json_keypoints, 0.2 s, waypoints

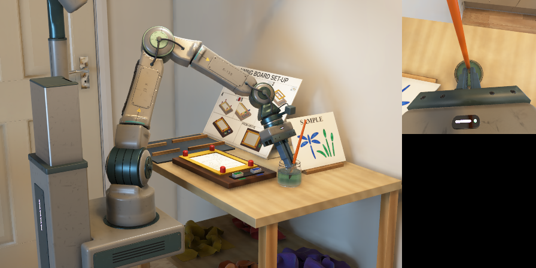R 509 -178 66, 13 -48 -87, -97 -25 0, 6. Base. Camera -645 -1563 631, 50 83 -25, 85 -52 -1
{"arm": {"points": [493.2, -120.1, 170.5, 521.4, -174.7, 66.5, 495.9, -181.3, 66.4]}, "base": [0.0, 0.0, 0.000]}

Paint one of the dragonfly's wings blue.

{"arm": {"points": [492.5, -119.1, 207.1, 517.7, -174.4, 103.1, 498.3, -179.6, 103.1]}}
